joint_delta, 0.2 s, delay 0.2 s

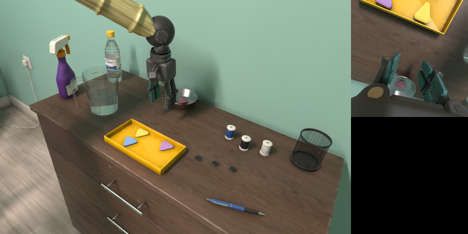R joints 105 -14 -45 69 -119 56 135, 934 -379 81, 8 -1 -100, -5 100 -1, 54. Torso joints 734. Camera 351 -827 520, 68 46 -57, 59 -81 5

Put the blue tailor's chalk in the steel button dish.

R571490564661484437416500
